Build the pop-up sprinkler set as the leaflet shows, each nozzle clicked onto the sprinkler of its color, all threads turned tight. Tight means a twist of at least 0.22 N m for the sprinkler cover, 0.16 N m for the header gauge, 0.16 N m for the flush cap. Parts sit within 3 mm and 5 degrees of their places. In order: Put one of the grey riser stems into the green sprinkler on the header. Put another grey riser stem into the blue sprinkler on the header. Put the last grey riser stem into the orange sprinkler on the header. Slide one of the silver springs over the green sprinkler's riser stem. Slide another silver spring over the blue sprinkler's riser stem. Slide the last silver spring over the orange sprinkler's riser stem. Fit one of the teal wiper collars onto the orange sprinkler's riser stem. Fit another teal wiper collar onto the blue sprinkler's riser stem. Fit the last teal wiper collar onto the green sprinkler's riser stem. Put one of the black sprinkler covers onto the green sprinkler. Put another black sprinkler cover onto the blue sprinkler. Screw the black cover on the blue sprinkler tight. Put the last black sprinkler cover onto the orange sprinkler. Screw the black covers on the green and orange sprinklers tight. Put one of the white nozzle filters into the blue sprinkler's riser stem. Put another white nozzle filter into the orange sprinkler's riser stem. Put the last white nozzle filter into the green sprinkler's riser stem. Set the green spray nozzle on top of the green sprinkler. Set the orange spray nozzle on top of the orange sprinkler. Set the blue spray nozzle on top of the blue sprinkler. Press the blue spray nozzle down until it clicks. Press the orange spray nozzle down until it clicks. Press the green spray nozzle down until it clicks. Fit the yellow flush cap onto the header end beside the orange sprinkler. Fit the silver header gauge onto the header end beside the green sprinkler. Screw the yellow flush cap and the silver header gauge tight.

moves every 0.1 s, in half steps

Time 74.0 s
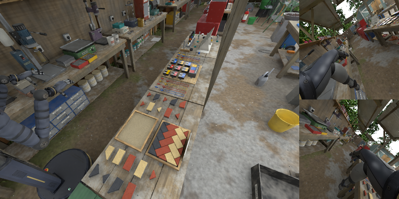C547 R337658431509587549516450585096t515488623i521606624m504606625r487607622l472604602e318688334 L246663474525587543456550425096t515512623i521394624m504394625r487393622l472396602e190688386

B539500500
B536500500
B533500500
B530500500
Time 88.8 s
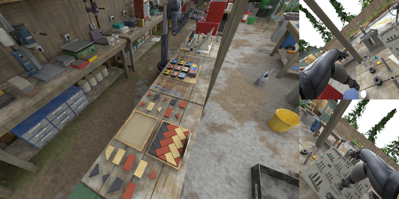C547 R688658797550587496586450493096t515488623i521606624m504606625r487607622l472604602e592688806 L722663892545587479421550536096t515512623i521394624m504394625r487393622l472396602e628688939

B520498469
L497498503 B517499476
B513499481
B508499487
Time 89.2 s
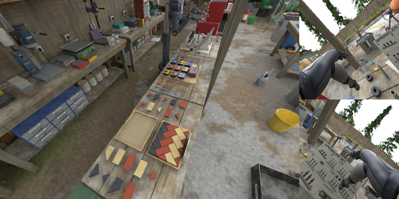C547 R689658788549587493586450487096t515488623i521606624m504606625r487607622l472604602e594688803 L729663880544587476424550541096t515512623i521394624m504394625r487393622l472396602e640688933

R498500504 L498500504 B504499492
hold
hold
R500498500
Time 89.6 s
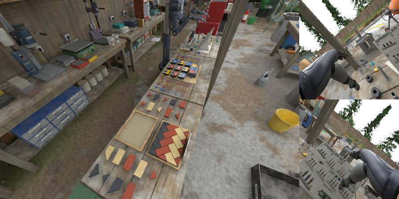C547 R689657788550587492585450487096t515488623i521606624m504606625r487607622l472604602e594688803 L729663879544587476424550542096t515512623i521394624m504394625r487393622l472396602e642688932

hold
hold
hold
hold
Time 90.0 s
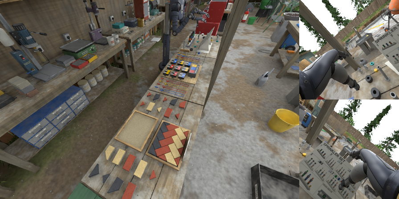C547 R689657787549587492585450486096t515488623i521606624m504606625r487607622l472604602e594688803 L730663879544587476424550542096t515512623i521394624m504394625r487393622l472396602e642688932

hold
L500490500e512498508 B500500500
L500482500e523494513
L500486500e517496510
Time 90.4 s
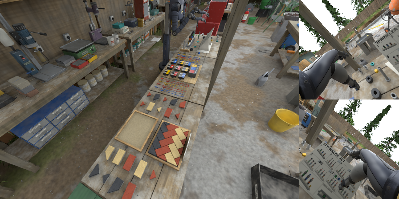C547 R689657787549587492585450486096t515488623i521606624m504606625r487607622l472604602e594688803 L729660879544587476424550542096t515512623i521394624m504394625r487393622l472396602e644687933

hold
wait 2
Lr500502500
Li501500500m501500500r500520501l501508504
Li502500500m502500500r501552487l503537506
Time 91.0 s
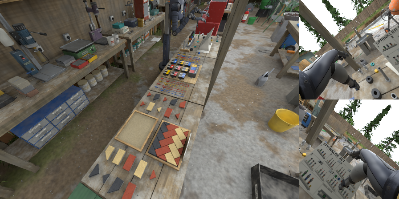C547 R689657787549587492585450486096t515488623i521606624m504606625r487607622l472604602e594688803 L729660878544587476424550542096t515512623i521394624m504394625r487399622l472397603e645687934

Li502500500r502562457l507561486
Lr502541447l506553460
Ll505526456
Lr501501488l500503474
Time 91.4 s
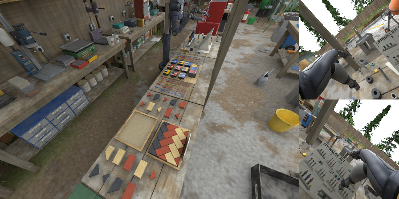C547 R689657787549587492585450486096t515488623i521606624m504606625r487607622l472604602e594688803 L729660879544587476424550542096t515512623i523394624m506394625r490460571l479462571e645687934

Lr500500498l500500492
R501498498 L500502500t500496501i500507501m500504500r500500497l500500495
R498484490500500504500e515492463 L495512496502506505500t500488501i500515501m500512500
R495468478502500510500e531482426 L490524489507514510500i501514501m500512500
